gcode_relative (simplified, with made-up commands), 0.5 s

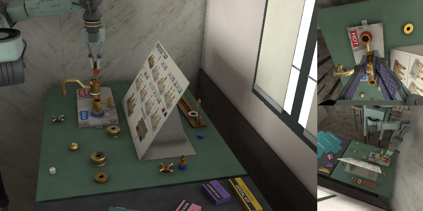R 521 261 928, 0 -1 -100, 99 -16 0, 11. Base. Camera 427 -1116 1456, 22 86 -46, 97 -24 2

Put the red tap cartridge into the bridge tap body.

G91 G1 X-8.5 Y32.3 Z-29.9 A0.0 B0.0 C0.0 S0.0
